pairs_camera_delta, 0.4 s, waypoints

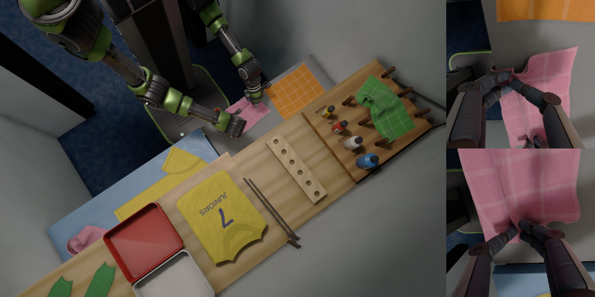R 6 -102 1423, 0 19 98, 61 78 -15, 2, tips 0 -14 146, 12 5 147, -12 5 147. L 141 -223 1448, 1 18 98, 44 88 -17, 0, tips 0 -8 139, 12 -24 145, -12 -19 145. Base. Camera 1376, 0 -19 -98

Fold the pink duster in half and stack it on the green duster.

R: position x=-2 y=-1 z=+5 rotation rx=+0.2 ry=-0.2 rz=+0.0 grip=-2 thumb thumb_x=+0 thumb_y=+22 thumb_z=-11 index index_x=+0 index_y=-18 index_z=-8 middle middle_x=+0 middle_y=-17 middle_z=-9 | L: position x=+0 y=+1 z=+3 rotation rx=-0.4 ry=+0.1 rz=+0.1 thumb thumb_x=+0 thumb_y=-8 thumb_z=-5 index index_x=+0 index_y=+13 index_z=-4 middle middle_x=+0 middle_y=+10 middle_z=-3 | base forward=+0 left=+0 turn_left=+0.0
